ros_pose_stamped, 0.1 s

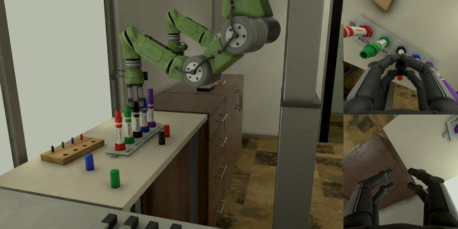R 442 -352 204, 0 0 -100, 50 87 0, 31, tips 19 -24 147, 18 24 146, -18 23 147, -18 -23 146. L 452 79 123, -1 0 -100, 48 -88 0, 0, tips 19 4 146, 18 -6 146, -18 -3 146, -18 6 146. Base. Camera -64 1125 398, 33 -91 -25, -94 -33 -2
right_pose: {position: {x: 0.4418, y: -0.3517, z: 0.2044}, orientation: {x: 0.258, y: 0.966, z: -0.002, w: 0.001}}
right_gripper: {position: 0.0314}
right_thumb: {thumb_x: 0.0186, thumb_y: -0.0238, thumb_z: 0.1468}
right_index: {index_x: 0.0184, index_y: 0.0236, index_z: 0.1465}
right_middle: {middle_x: -0.0184, middle_y: 0.0235, middle_z: 0.1465}
right_ring: {ring_x: -0.0184, ring_y: -0.0232, ring_z: 0.1465}
left_pose: {position: {x: 0.4518, y: 0.0787, z: 0.1230}, orientation: {x: 0.969, y: 0.249, z: -0.003, w: 0.001}}
left_gripper: {position: 0.0000}
left_thumb: {thumb_x: 0.0190, thumb_y: 0.0037, thumb_z: 0.1456}
left_index: {index_x: 0.0184, index_y: -0.0056, index_z: 0.1462}
left_middle: {middle_x: -0.0184, middle_y: -0.0033, middle_z: 0.1460}
left_ring: {ring_x: -0.0184, ring_y: 0.0060, ring_z: 0.1459}
base: {forward: 0.0000, left: 0.0000, turn_left: 0.000}

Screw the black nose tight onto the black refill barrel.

right_pose: {position: {x: 0.4418, y: -0.3515, z: 0.2045}, orientation: {x: 0.258, y: 0.966, z: -0.003, w: 0.001}}
right_gripper: {position: 0.0313}
right_thumb: {thumb_x: 0.0186, thumb_y: -0.0232, thumb_z: 0.1461}
right_index: {index_x: 0.0184, index_y: 0.0239, index_z: 0.1465}
right_middle: {middle_x: -0.0184, middle_y: 0.0232, middle_z: 0.1466}
right_ring: {ring_x: -0.0184, ring_y: -0.0235, ring_z: 0.1465}
left_pose: {position: {x: 0.4518, y: 0.0786, z: 0.1231}, orientation: {x: 0.968, y: 0.250, z: -0.003, w: 0.001}}
left_gripper: {position: 0.0001}
left_thumb: {thumb_x: 0.0180, thumb_y: 0.0037, thumb_z: 0.1436}
left_index: {index_x: 0.0184, index_y: 0.0004, index_z: 0.1423}
left_middle: {middle_x: -0.0184, middle_y: 0.0007, middle_z: 0.1420}
left_ring: {ring_x: -0.0184, ring_y: 0.0000, ring_z: 0.1419}
base: {forward: -0.0001, left: -0.0001, turn_left: 0.000}
